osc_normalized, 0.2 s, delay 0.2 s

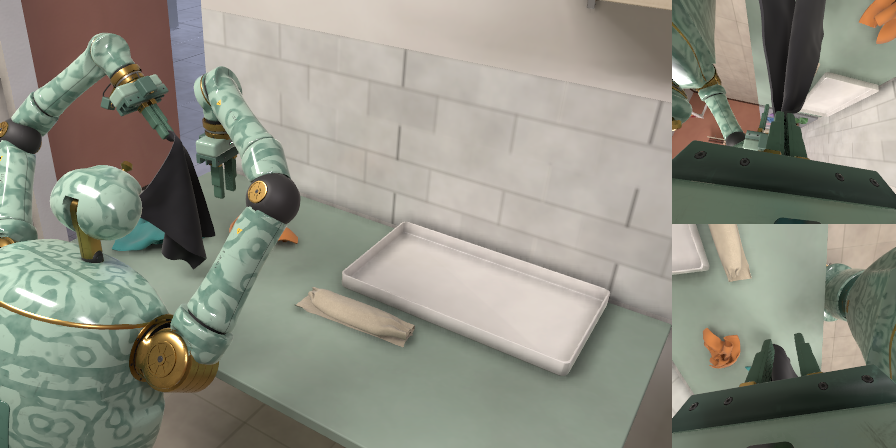R 478 -58 321, -1 -2 -100, -99 -13 1, 30. L 491 119 397, 1 -71 -70, 100 1 1, 3. Base. Camera -445 -943 972, 72 48 -50, 56 -83 2

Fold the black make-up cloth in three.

[0.003, -0.065, -0.003, 0.004, 0.003, -0.225, 0.46, 0.000, 0.000, 0.000, 0.000, 0.000, 0.000, 0.94, 0.000, 0.000, 0.000]
